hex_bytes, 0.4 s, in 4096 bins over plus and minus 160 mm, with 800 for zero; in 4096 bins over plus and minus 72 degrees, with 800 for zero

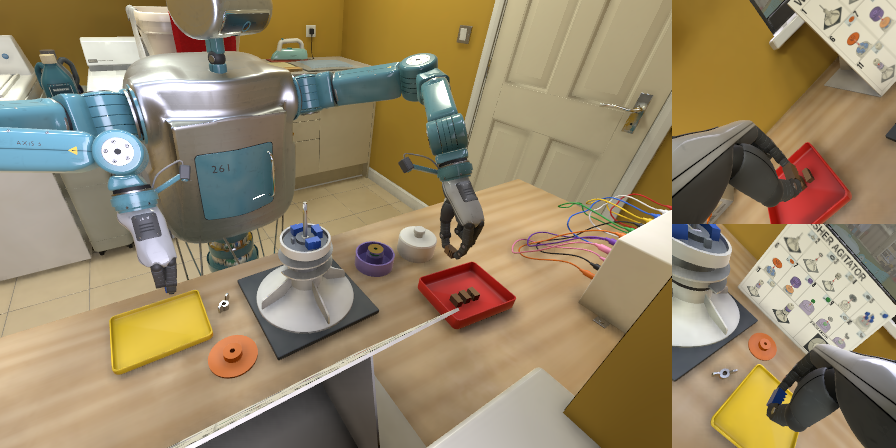R -274 424 436, -10 99 13, 49 16 -85, 9, tips 15 30 124, 15 64 125, 7 44 64. L 251 404 532, -1 100 0, -41 0 91, 9, tips 15 -30 124, 15 -63 125, 7 -45 63. Base. Camera 1328, 2 56 83, 100 -4 0

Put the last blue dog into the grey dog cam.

B9987F53571E817804FFF80080080080D8007F580180D7ED4BB686A83800800800FFF800800800800800800800800800800800800
